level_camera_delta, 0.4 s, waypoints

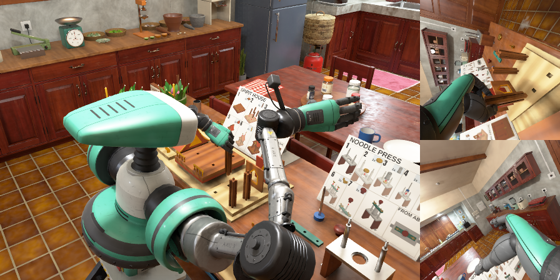R 318 389 850, 52 20 83, 84 -29 -45, 96, tips 15 -12 123, 21 106 124, 4 106 125, -13 107 122, -28 104 102. L 74 780 1246, 48 79 37, -61 0 79, 8, tips 15 -29 124, 16 -60 125, 7 -44 67, -10 -41 59, -21 -40 53. Base. Camera 986, 0 51 86, 100 0 0

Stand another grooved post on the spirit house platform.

R500500500 L513487582500499500492t501490497i502510497m500500497r500499497l500499498
